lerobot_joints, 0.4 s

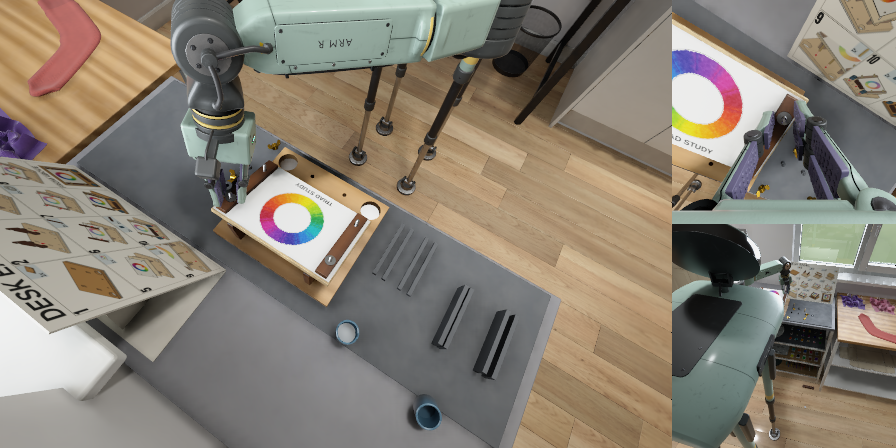R joints -37 107 90 78 84 83 -74, 878 -28 911, 26 1 -97, 52 -85 13, 23. Torso joints 592. Base. Camera 990 241 1375, -34 -18 -92, -57 82 5
{"j1.pos": -37.1, "j2.pos": 106.8, "j3.pos": 89.7, "j4.pos": 77.6, "j5.pos": 84.0, "j6.pos": 83.1, "j7.pos": -73.6, "grip.pos": 19, "t1.pos": 591.8, "forward.pos": 0.0, "left.pos": 0.0, "turn_left.pos": 0.0}

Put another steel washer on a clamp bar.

{"j1.pos": -35.8, "j2.pos": 109.2, "j3.pos": 88.3, "j4.pos": 78.3, "j5.pos": 81.4, "j6.pos": 86.0, "j7.pos": -79.9, "grip.pos": 7, "t1.pos": 591.7, "forward.pos": 0.2, "left.pos": 0.1, "turn_left.pos": 0.0}
